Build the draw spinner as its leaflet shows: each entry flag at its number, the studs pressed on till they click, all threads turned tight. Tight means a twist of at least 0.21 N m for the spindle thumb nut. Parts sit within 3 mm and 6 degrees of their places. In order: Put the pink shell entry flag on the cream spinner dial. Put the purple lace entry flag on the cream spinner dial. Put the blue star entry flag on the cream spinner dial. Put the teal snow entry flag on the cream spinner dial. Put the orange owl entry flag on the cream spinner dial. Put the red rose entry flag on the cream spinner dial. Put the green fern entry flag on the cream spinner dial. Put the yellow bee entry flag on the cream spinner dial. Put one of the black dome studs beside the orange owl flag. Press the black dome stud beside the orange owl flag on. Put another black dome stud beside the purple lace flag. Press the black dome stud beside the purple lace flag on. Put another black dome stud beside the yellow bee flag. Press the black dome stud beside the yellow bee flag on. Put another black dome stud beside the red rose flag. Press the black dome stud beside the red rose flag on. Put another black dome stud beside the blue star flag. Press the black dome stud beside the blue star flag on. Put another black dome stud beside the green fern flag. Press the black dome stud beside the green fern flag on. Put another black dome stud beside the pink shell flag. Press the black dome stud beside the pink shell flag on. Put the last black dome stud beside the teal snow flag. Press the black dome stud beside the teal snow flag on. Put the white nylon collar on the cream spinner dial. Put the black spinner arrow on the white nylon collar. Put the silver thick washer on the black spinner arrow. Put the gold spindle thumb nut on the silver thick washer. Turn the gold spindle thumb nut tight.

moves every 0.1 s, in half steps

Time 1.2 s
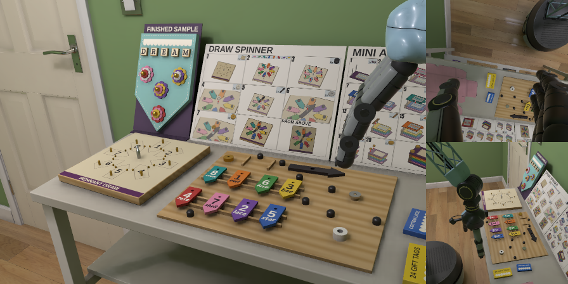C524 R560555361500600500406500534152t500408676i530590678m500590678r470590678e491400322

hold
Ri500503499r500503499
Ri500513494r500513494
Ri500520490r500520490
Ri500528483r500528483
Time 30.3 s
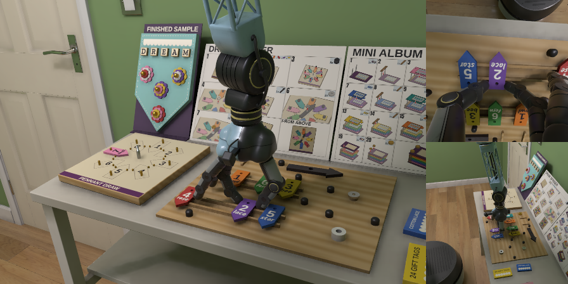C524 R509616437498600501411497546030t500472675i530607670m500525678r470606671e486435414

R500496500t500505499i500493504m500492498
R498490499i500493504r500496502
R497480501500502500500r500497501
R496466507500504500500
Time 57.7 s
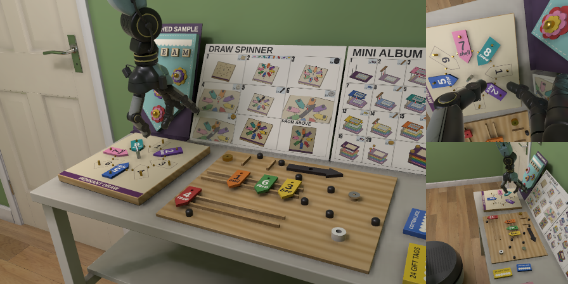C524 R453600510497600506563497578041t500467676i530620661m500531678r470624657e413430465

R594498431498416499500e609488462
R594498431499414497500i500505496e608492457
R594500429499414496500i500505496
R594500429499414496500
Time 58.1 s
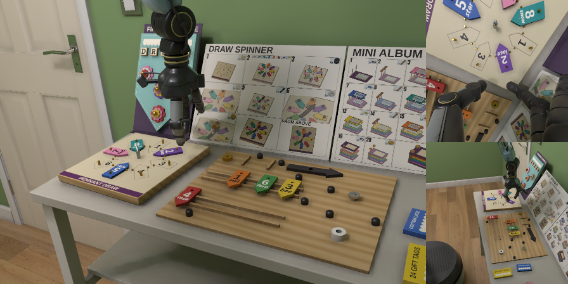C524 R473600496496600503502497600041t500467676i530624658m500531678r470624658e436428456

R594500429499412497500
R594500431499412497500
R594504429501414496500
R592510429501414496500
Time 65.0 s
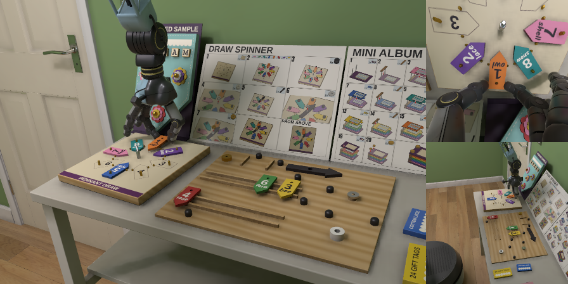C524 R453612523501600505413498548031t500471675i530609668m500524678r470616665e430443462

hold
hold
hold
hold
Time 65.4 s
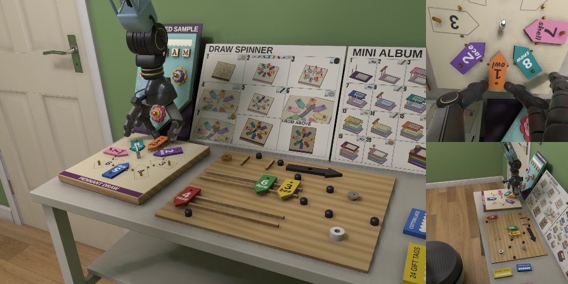C524 R453612523500600505413498548031t500471675i530609668m500524678r470616665e430444462

R499502497510500495500
R497504495518500489500t500502500i500501500m500497499
R497500495513500492500t500501500m500499500
Rt500499500i500499500m500501500
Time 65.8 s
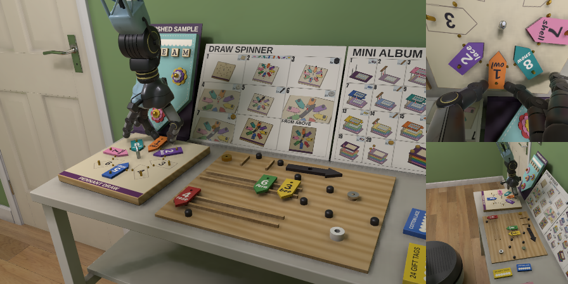C524 R452612522506599514412498548031t500470676i530610668m500525678r470616665e428441463

hold
Rt500499500m500501500
R500502500t500498500i500501500m500501500
Rt500496500m500503500
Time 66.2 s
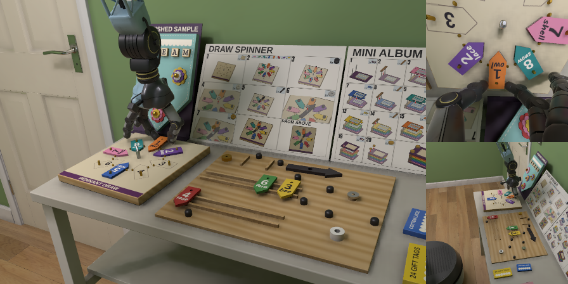C524 R452612522505599514412498548034t500470675i530610668m500527678r470616665e428441463

Rt500495500
hold
Rt500496501
Rt500496501
R501500498
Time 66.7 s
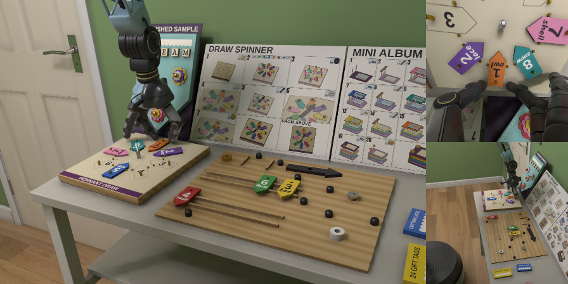C524 R452612522506599514412498548040t500466675i530609669m500529678r470616665e428441463

R501496498
R503486499
R506474496t500501500i500504497m500502500r500503498
R521460481t500503500i500509493r500506495
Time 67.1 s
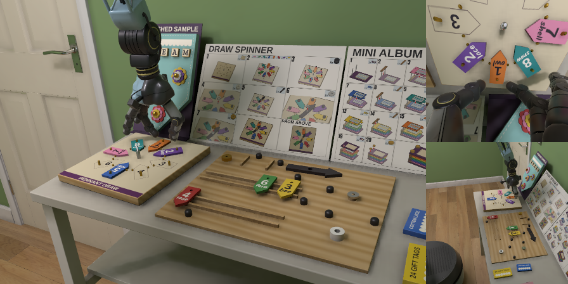C524 R453608521505599514412498548042t500464676i530611667m500530678r470618663e429438462

R540452467i500511491r500506494
R563458447497500503500i500510492
R581472430494498504500i500507495r500505496e568468457
R590488422494498504500i500504497r500503497e576482453
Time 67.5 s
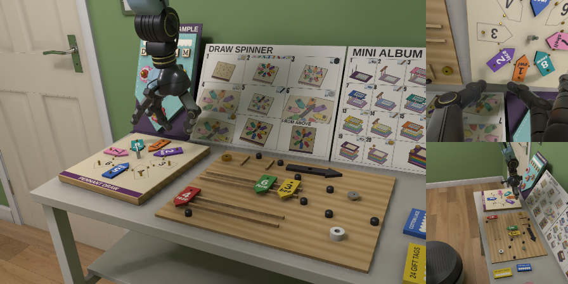C524 R468600509504599512412498547041t500467676i530624658m500531678r470619662e440429455

R592496422495498503500e579492450
R593500421495500503500r500505496
R593500421495500503500i500504497r500503497
R591500420494498504500
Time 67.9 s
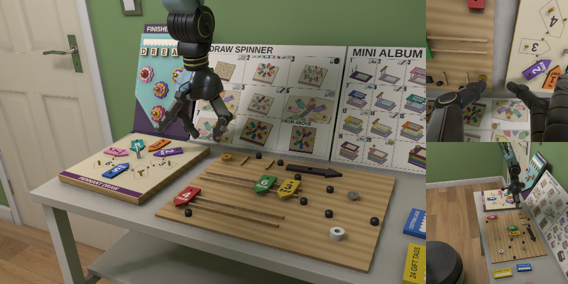C524 R488600492502600508412498547041t500467676i530623659m500531678r470618663e457428443

R590500422494498504500i500503497r500505496
R593500421495500503500r500504497
R591502420495500503500
R590506422493500502500r500505496
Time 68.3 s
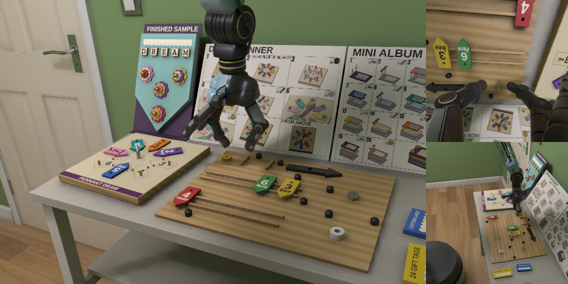C524 R508601475499600504411497546041t500467676i530625657m500531678r470621661e472429430

R587514425495500503500r500504496e546524454
R573528437496498501500e539534462
R555538453r500504496e534544471
R531538474497500501500e521544486
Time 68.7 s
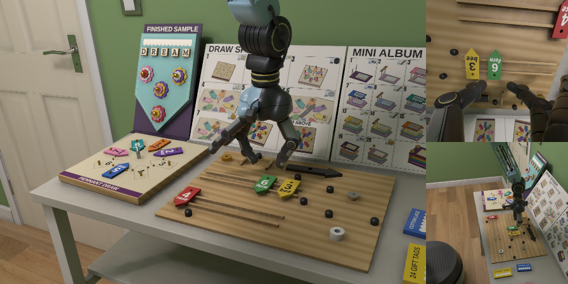C524 R521606464498600502411497546041t500467676i530625657m500531678r470621661e481436421

R512530489
R501518498
R500506500
hold
hold
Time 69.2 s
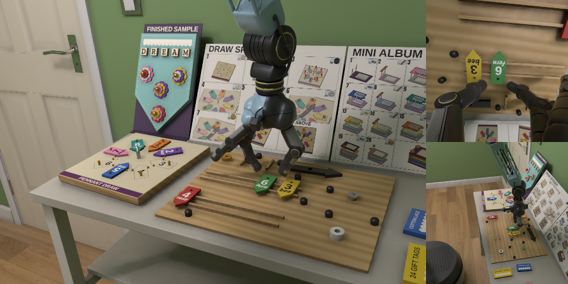C524 R523610462497600501411497546041t500467676i530625657m500531678r470622660e483441421

hold
hold
R497500501500502500500
R497500501500504500500
hold
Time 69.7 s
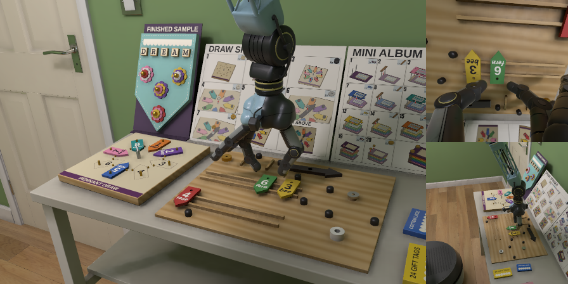C524 R523610463497600501412497547041t500467676i530625657m500531678r470622660e482441421

hold
hold
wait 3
R496488499500506500500
R492474498500516500500
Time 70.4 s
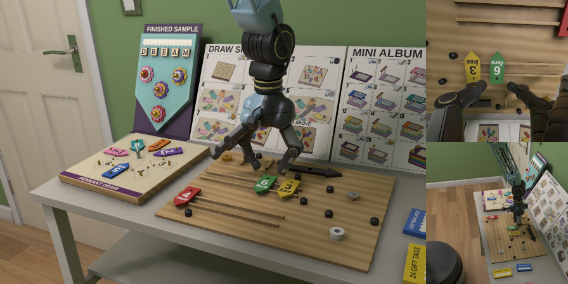C524 R522609463498600501413497550041t500467676i530625657m500531678r470622660e482440421

R482468496500534500500
R472470495500552500500
R464474495500570500500
R459478495500580500500
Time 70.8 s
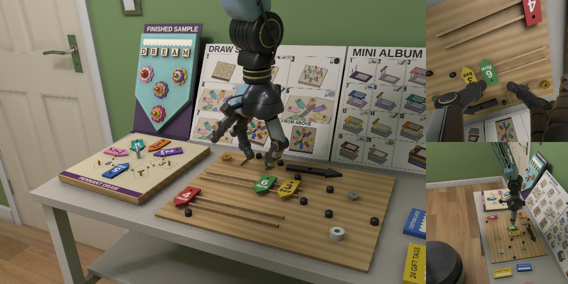C524 R516603461499600502443497582041t500467676i530625657m500531678r470622660e477431425

R456486492500584500500
R456490492499584502500
R456494492499584502500
R456496492500584500500e456486540
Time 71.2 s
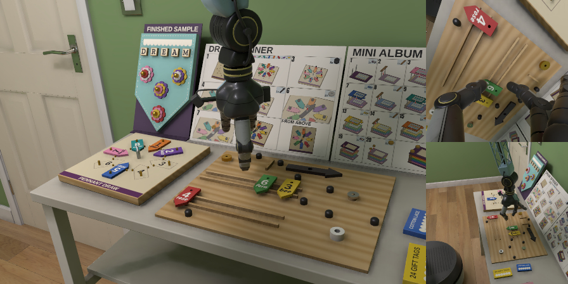C524 R507601460500600503503497600041t500467676i530625657m500531678r470622660e469425432

R456498492500584500500e454486540
R456498492500584500500
R458500493499584502500
R458502493499584502500
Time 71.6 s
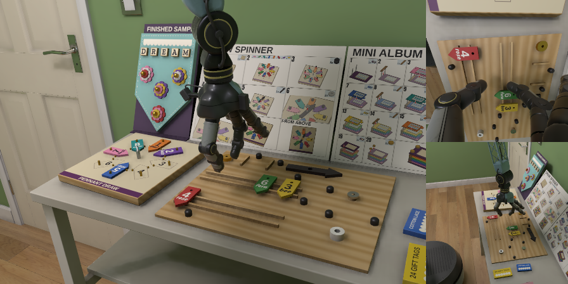C524 R498600458501600502563497578041t500467676i530625657m500531678r470622660e460423439

R456502494500584500500
R456502494500584500500
R456506492500584500500
R458508493500584500500e450510538
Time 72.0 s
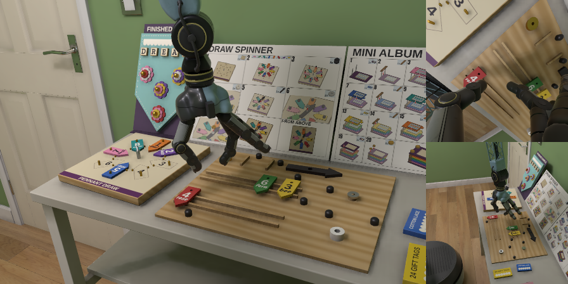C524 R488601456503600501597497524041t500467676i530625657m500531678r470622660e451422445

R458512495499584502500e450512538
R458516495499582502500e458518533
R463524492500574500500e466522527
R468530494500562500500
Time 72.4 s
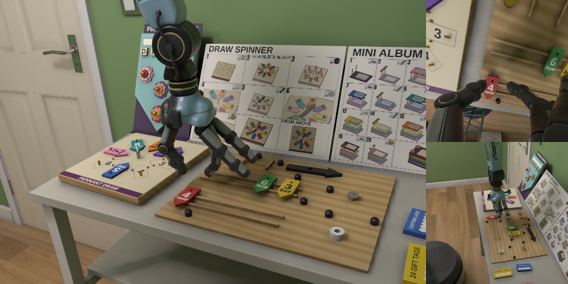C524 R480606455502600499594497466041t500467676i530625657m500531678r470622660e442425452

R478530495500540500500
R490526499500520500500
R497518497500508500500
hold
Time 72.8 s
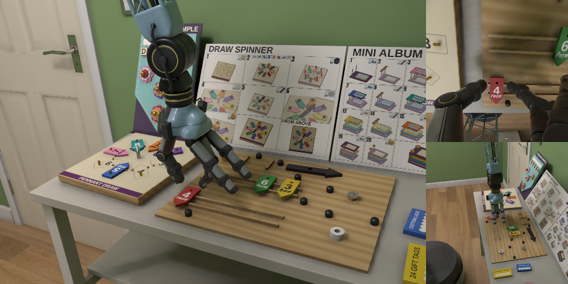C524 R478610454502600499588497452041t500467676i530625657m500531678r470622660e441430454

hold
R499498502
hold
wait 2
R500506500
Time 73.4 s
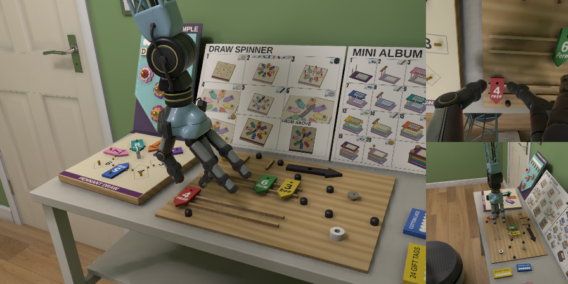C524 R478610454502600499588497453041t500467676i530625657m500531678r470622660e441430454

R502514501
R502522501
R502524501t500502500m500498500r500503497
R501520498i500499501m500496499r500502498
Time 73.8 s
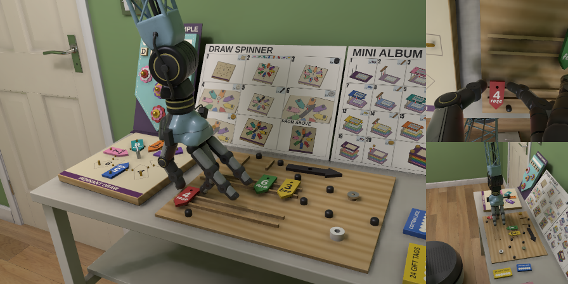C524 R478615454502600499588497453039t500467676i530625657m500530678r470621660e443434454

R500512500t500504499i500493506m500493498r500499501
R500506500t500501500i500501500m500499500r500504497
Rt500501500
hold
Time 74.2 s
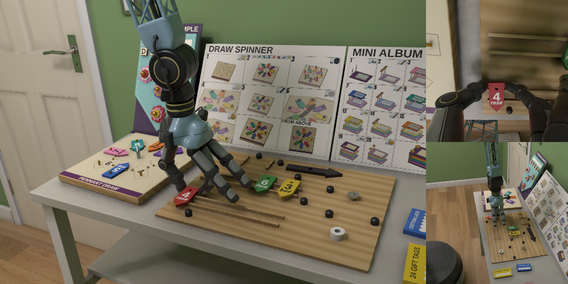C524 R478616454502600499588498453035t500469675i530624657m500528678r470622659e444435454

Rm500499500
Rm500499500
Rt500502500i500497502m500495499r500501499
Rt500503500i500493506m500494499r500497502
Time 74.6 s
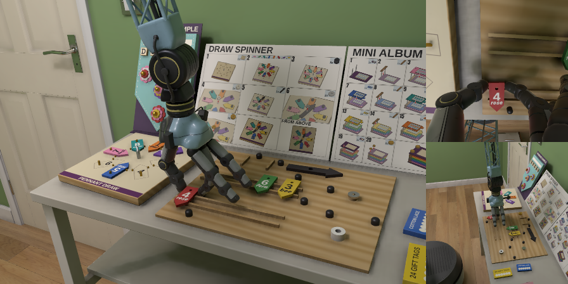C524 R478616454502600499588498453032t500470675i530623658m500526678r470622660e444435454

Ri500493506r500495504
Rt500504500i500493505r500495504
Rt500504499i500492506m500496499r500498501
Ri500492505m500495499
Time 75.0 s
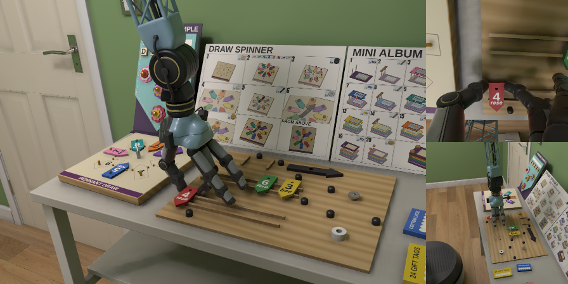C524 R478616454502600499588498453031t500471676i530615664m500525678r470613667e444435454

Ri500494504r500501499
Ri500494504
hold
hold
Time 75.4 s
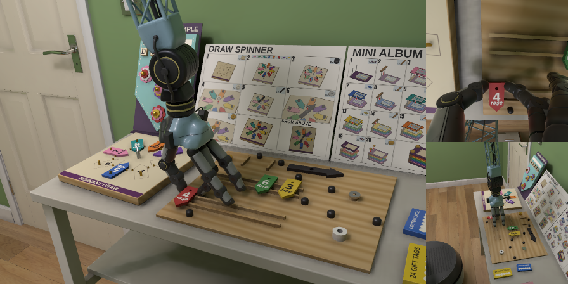C524 R478616454502600499588498453030t500471675i530607670m500525678r470609669e444435454

R500500500t500504499i500497502m500493498
R500498500t500505499i500495503m500492497r500502498
R500496500i500493504r500501499
R500492500i500492504m500492498r500501500
R500482500500496500500i500493503r500502499
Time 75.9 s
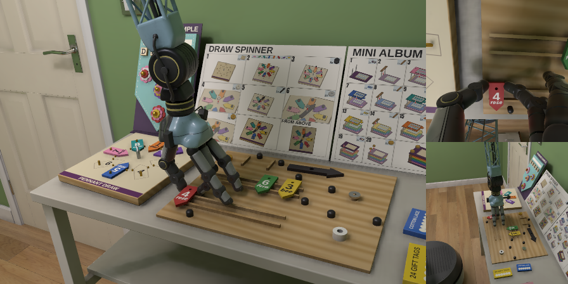C524 R478615454502600499588497453030t500471675i530600674m500524677r470606671e443434454

R497470501500490500500
R491460503500470500500
R483456507500446500500
R479460512500428500500
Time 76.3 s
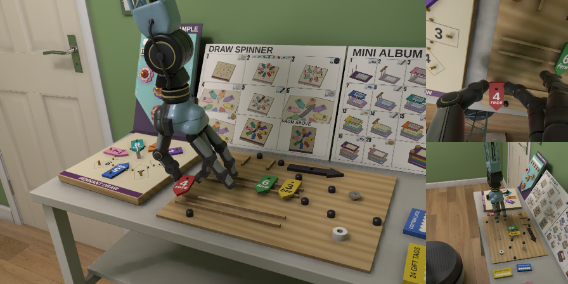C524 R476607455503600500596497474030t500471675i530596675m500524678r470609670e444426451

R477470514498418499500i500499501r500499500
R473480512498414499500
R472484514499412502500r500499501
R475488513499414502500r500495503
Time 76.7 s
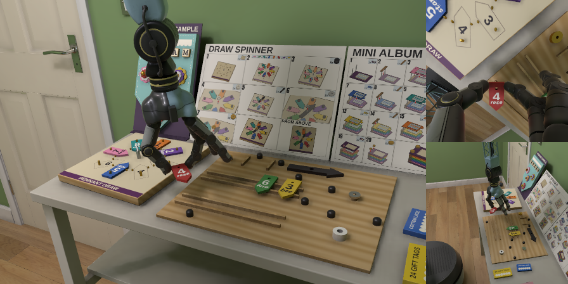C524 R470602458503600501593497537030t500471675i530595676m500524678r470608670e447419447

R477490514500414500500
R474494515500414500500r500498501
R472496514500414500500r500498501
R475498513500414500500
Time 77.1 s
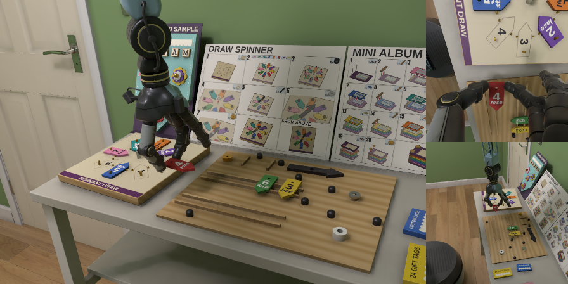C524 R465600461501600502551497586030t500471675i530595676m500524678r470603673e449417445

R475498513500414500500
R475500513500414500500r500498501
R474500515500416500500
R474502515500416500500
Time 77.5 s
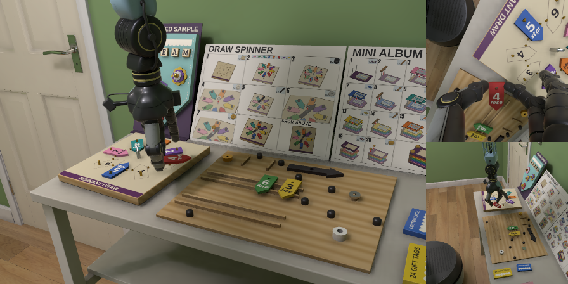C524 R459600464500600503488497599030t500471675i530595676m500524678r470601674e449417445

R474502515500414500500r500498501
R475504513498414499500
R475504513498414499500
R474506515500414500500
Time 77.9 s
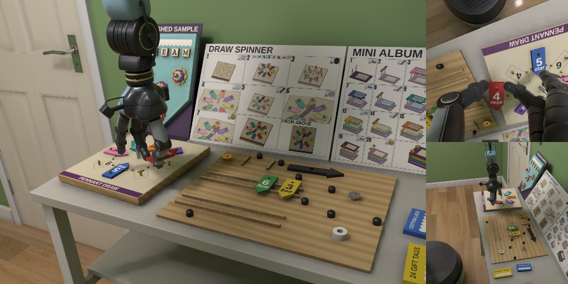C524 R454601467498600501429498571030t500471675i530595676m500524678r470600675e447418447

R474508515500414500500e488508511
R474510515500414500500e485512514
R474514515500416500500
R477518514500424500500
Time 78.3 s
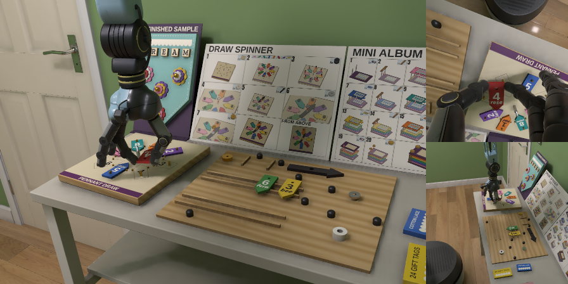C524 R448603470497600500401497513030t500471675i530595676m500524678r470600675e445420449

R482524511502436501500
R487526508502456501500
R492526504501476498500
R497516501501490498500
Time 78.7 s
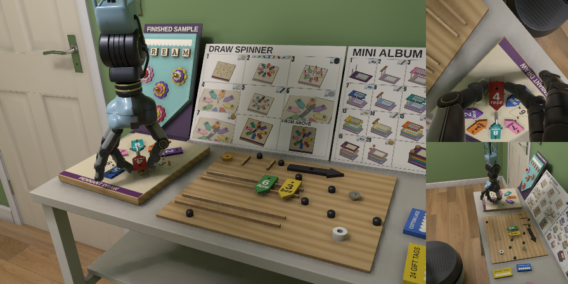C524 R445609472497600499403497478030t500471675i530595676m500524678r470600675e444425451

hold
hold
hold
hold
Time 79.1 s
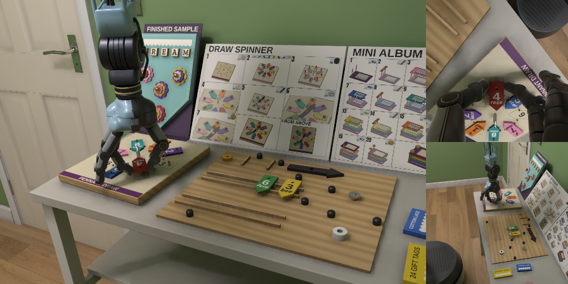C524 R445610472498600500403498477030t500471675i530595676m500524678r470600675e444426452

hold
hold
R498498499496506499500
R496500501492510499500
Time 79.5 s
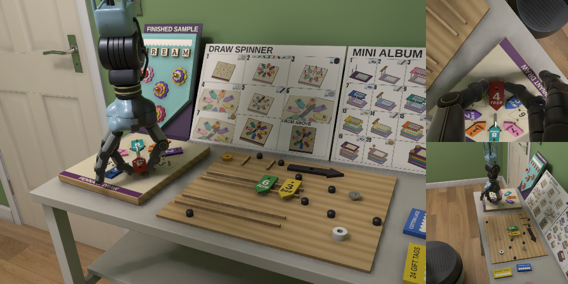C524 R445609472498600499402498478030t500471675i530595676m500524678r470600675e443426452

R495504503490508499500
R498506499490504497500
R500508500
R500508500500500500500
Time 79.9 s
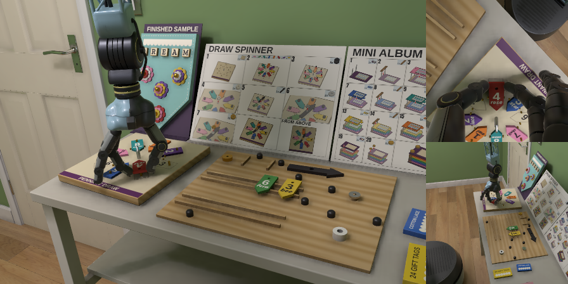C524 R445611472499600493402498482030t500471675i530595676m500524678r470600675e440428454

hold
hold
R500502500
hold
